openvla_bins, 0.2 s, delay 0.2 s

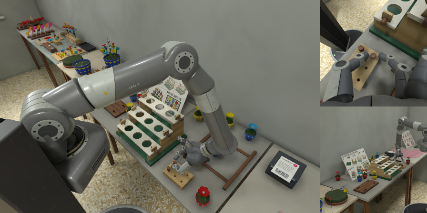R 78 269 929, -64 46 62, 27 -62 74, 27, tips 0 -26 175, 30 125 157, 0 25 178, -30 125 156. Base. Camera 856, -6 -77 -63

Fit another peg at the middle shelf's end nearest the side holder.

128 128 128 128 128 128 26 128 130 128 128 128 128 128 125 128 128 128 128 128 128 128
